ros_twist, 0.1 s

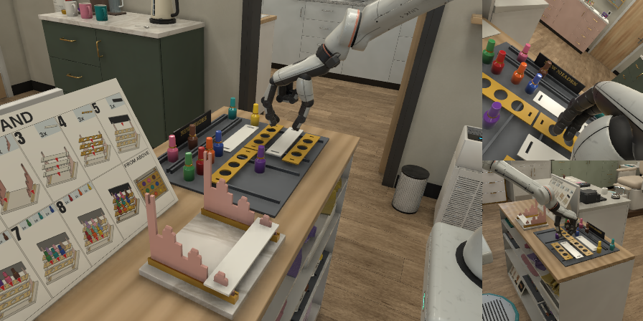R 591 -246 108, 2 1 -100, 100 -1 2, 42, tips 22 35 177, 33 98 178, 9 98 178, -14 57 94, -30 55 85. Base. Camera 299 673 509, 36 -79 -49, -90 -44 4

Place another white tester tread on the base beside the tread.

twist: {linear: {x: 0.031, y: -0.174, z: -0.102}, angular: {x: -0.04, y: -0.06, z: 0.04}}
gripper: {position: 0.042}
thumb: {thumb_x: 0.000, thumb_y: 0.000, thumb_z: 0.000}
index: {index_x: 0.000, index_y: 0.000, index_z: 0.000}
middle: {middle_x: 0.000, middle_y: 0.000, middle_z: 0.000}
ring: {ring_x: 0.000, ring_y: 0.000, ring_z: 0.000}
little: {little_x: 0.000, little_y: 0.000, little_z: 0.000}
cmd_vel: {linear: {x: 0.000, y: 0.000}, angular: {z: 0.00}}
